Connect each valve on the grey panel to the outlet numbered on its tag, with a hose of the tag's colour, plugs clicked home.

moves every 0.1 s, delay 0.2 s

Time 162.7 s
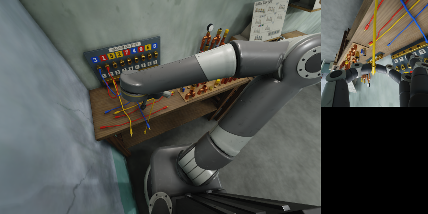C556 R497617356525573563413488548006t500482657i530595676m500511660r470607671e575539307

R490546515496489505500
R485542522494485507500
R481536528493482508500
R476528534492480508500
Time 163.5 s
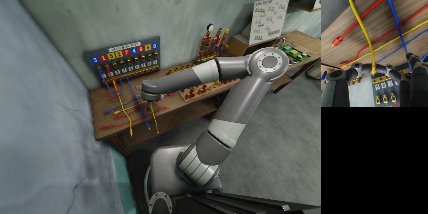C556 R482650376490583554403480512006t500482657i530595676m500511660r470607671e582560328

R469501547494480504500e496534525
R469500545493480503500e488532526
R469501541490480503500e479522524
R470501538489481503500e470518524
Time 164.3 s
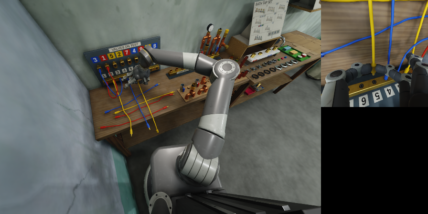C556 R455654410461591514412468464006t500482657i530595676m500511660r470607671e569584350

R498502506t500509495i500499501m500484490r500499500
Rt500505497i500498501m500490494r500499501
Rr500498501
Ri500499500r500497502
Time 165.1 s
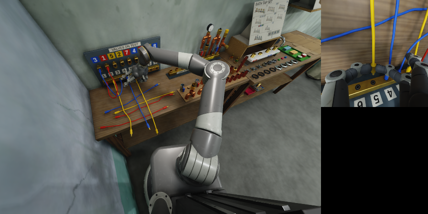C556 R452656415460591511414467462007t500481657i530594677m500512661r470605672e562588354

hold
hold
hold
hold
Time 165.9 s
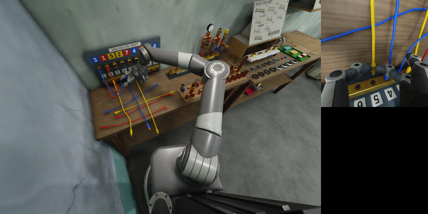C556 R452656415460591511414467461007t500481657i530594677m500512661r470607671e562588354

R500500501
R497500506
R493500513499501500500
R490501518
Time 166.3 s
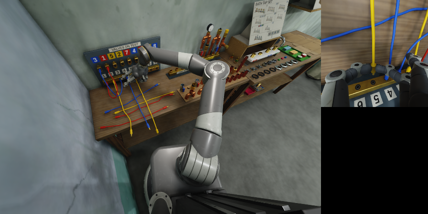C556 R452656415460591511414467461007t500481657i530594677m500512661r470602673e562588354

R489501520499501499500
R491500517e480507507
R493500514
R495501511t500507497m500489494r500499500
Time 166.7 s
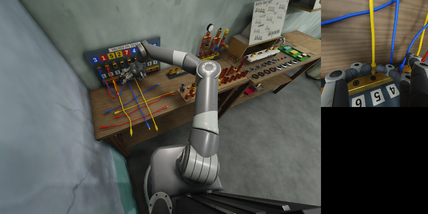C556 R447656423461592510413467463007t500481657i530594677m500512661r470602674e555590357

R496500508
R497500507r500498501
R497500507r500497501
R497500506t500508496m500487492
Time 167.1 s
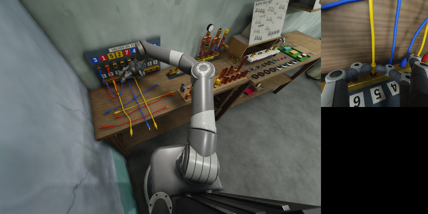C556 R445657428461592510413467463007t500482657i530594677m500512661r470600674e549592358

R497500506t500509495i500500499m500485491r500497501
Rt500510494m500483489r500497501
Rt500512494m500481488
R499500503t500513493i500501500m500479487
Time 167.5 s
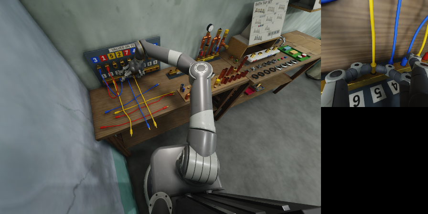C556 R444657430461592510413467464006t500482657i530594677m500511660r470597675e547592359

hold
hold
hold
R498499504502500501500
R497499506503501501500
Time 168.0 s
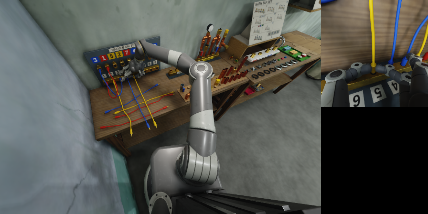C556 R445657430461592510413467464006t500482657i530595676m500511660r470595676e547592359

R497499508505502502500
R496499510506502502500
R496498511505501502500
R496499509504500502500
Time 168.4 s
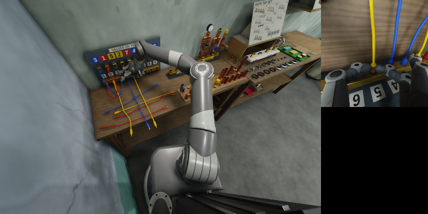C556 R444657430460591514413467464006t500482657i530595676m500511660r470595676e549592359

R497498508
hold
hold
R498499504t500507497m500489494
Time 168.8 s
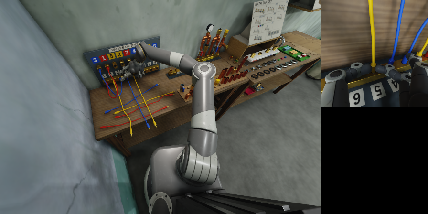C556 R443657431459589519413467464006t500482657i530595676m500511661r470595676e550593359

R500499501t500500499m500499500
Rt500498500m500501500
R499500501t500497500m500503500
Rt500496500m500504500
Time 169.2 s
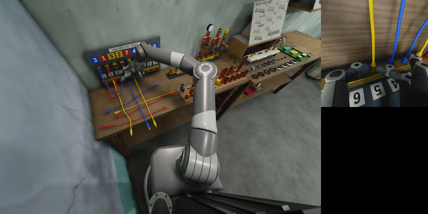C556 R444657431458589520413467463008t500481658i530595676m500512661r470595676e552592358

Rt500493500i500509496m500510500r500508496
Rt500493500i500517491m500508499r500517491
Rt500498500i500520488r500517490
Ri500519487m500503499r500516489
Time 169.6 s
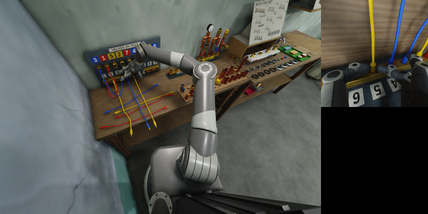C556 R444657431458589520413467463020t500475658i530600674m500519661r470599674e552592358

R502498496t500500501i500513490m500503500r500507495
R505496491i500508493r500508494
R508492484r500509494e515494495
R511488479500500499500i500505496e518489492
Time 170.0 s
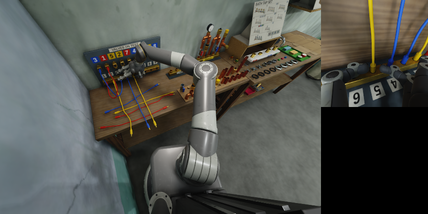C556 R444656430458589520413467463026t500474658i530621660m500523660r470616664e552592358

R516479475501501498500i500505496r500505496e521480488
R521473473501502497500e521473485
R528477476500508495500e521470481
R535486480500515495500e521470479
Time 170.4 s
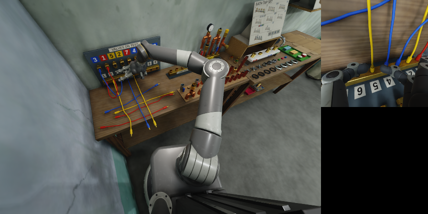C556 R450649420460589522412470464028t500473658i530623659m500524660r470624657e560586354

R541495484500522495500e520471477
R546500487499527495500e516472477
R547502489498528495500e512474478
R547502489498529495500e508474478
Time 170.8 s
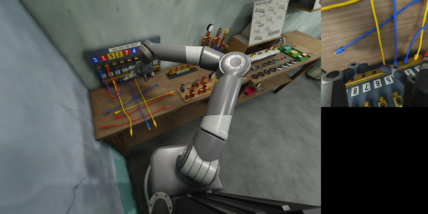C556 R467644412474591531404476488028t500473658i530624657m500524660r470625657e570573344

R547501489498529495500e504476480
R547500489497529495500e502479482
R547501490496529495500e501482484
R548503490496529495500e501485486
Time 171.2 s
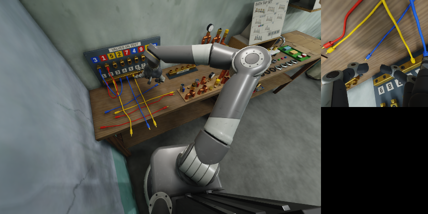C556 R488645407495593536407483532028t500473658i530624657m500524660r470625657e575562334

R547507489496529496500e502489488
R546512489496528497500e502494492
R539518492496524497500e503500498
R529524494496518498500e503506504
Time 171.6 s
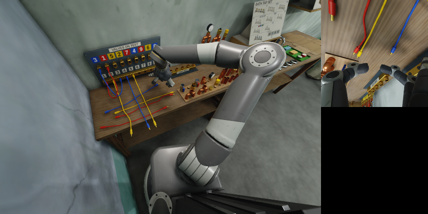C556 R510647402515595529429490570028t500473658i530624657m500524660r470625657e577555328

R516523497498511499500e502508507
R506518498499504499500e500507507
R501509499
hold
